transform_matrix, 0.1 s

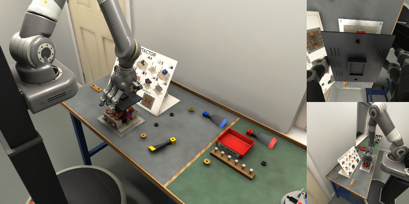R 352 -85 152, -2 25 -97, -100 -7 0, 119, tips 0 -75 176, 30 95 176, 0 68 178, -30 96 176. Base. Camera -154 -890 831, 52 60 -60, 75 -66 -1
matrix: 0.068 -0.997 -0.022 0.352 -0.966 -0.071 0.249 -0.085 -0.249 0.004 -0.968 0.152; gripper: 0.119; thumb: 0.000 -0.075 0.176; index: 0.030 0.095 0.176; middle: 0.000 0.068 0.178; ring: -0.030 0.096 0.176
base: 0.000 0.000 0.000

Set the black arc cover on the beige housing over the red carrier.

matrix: 0.062 -0.998 -0.023 0.344 -0.965 -0.066 0.254 -0.065 -0.255 0.007 -0.967 0.142; gripper: 0.104; thumb: 0.000 -0.053 0.178; middle: 0.000 0.034 0.177
